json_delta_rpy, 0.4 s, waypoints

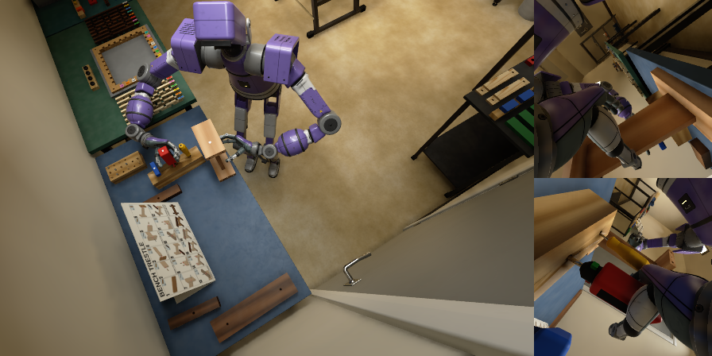R 485 -235 985, 81 59 -4, -59 81 0, 61, tips 15 9 124, 21 84 125, 4 84 125, -13 85 122. L 353 -22 936, 62 -78 0, 78 62 0, 90, tips 15 5 124, 21 -99 126, 4 -100 125, -13 -100 122. Base. Camera 864 396 2111, -34 -15 -93, -25 97 -6

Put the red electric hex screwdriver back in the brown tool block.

{"right": {"position": {"x": -0.1, "y": -0.1, "z": 0.0}, "thumb": {"thumb_x": 0.1, "thumb_y": 0.1, "thumb_z": 0.0}, "index": {"index_x": -0.4, "index_y": -0.2, "index_z": -0.3}, "middle": {"middle_x": -0.1, "middle_y": -0.6, "middle_z": -0.2}, "ring": {"ring_x": -0.2, "ring_y": 0.3, "ring_z": -0.1}}, "left": {"position": {"x": 21.6, "y": -27.6, "z": 3.0}, "rotation": {"roll": 0.0, "pitch": 0.0, "yaw": 2.6}, "thumb": {"thumb_x": 0.1, "thumb_y": -0.1, "thumb_z": 0.0}, "index": {"index_x": -0.1, "index_y": 0.0, "index_z": 0.0}, "middle": {"middle_x": 0.0, "middle_y": -0.2, "middle_z": 0.0}, "ring": {"ring_x": 0.0, "ring_y": -0.1, "ring_z": 0.0}}}
